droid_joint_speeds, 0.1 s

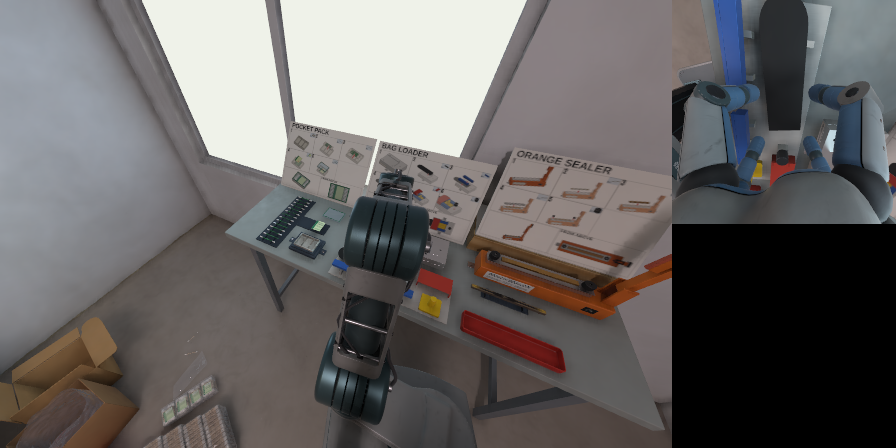R joints -72 81 17 103 0 59 49, 486 102 923, 0 0 -100, 54 -84 0, 91, tips 0 -55 158, 55 0 158, 0 55 158, -55 0 157. Torso joints 547. Base. Camera 20 175 1521, 69 11 -71, 15 -99 0

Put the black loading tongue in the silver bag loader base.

[0.02, 0.02, 0.11, 0.07, 0.00, -0.18, -0.05, 0.43, 0.000, 0.000, 0.000, 0.000, 0.000, 0.000, 0.000, 0.000, 0.000, 0.000, 0.000, 0.000, 0.000, 0.000, 0.000, 0.00]
